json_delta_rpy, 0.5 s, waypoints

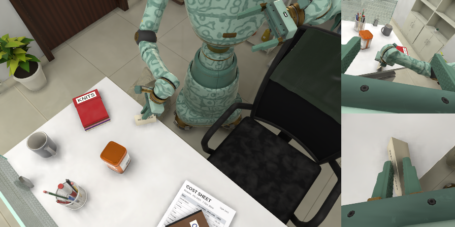R 451 -382 49, 11 -50 -86, -98 -19 -1, 16. L 407 -28 442, 21 -96 -18, -95 -24 18, 110. Camera 986 -267 977, -50 0 -87, 3 100 -2

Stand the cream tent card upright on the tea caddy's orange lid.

{"right": {"position": {"x": 11.1, "y": -14.0, "z": 59.6}, "rotation": {"roll": 0.0, "pitch": 0.0, "yaw": 8.8}, "grip": 0.11}, "left": {"position": {"x": 0.4, "y": -0.4, "z": -0.1}}}
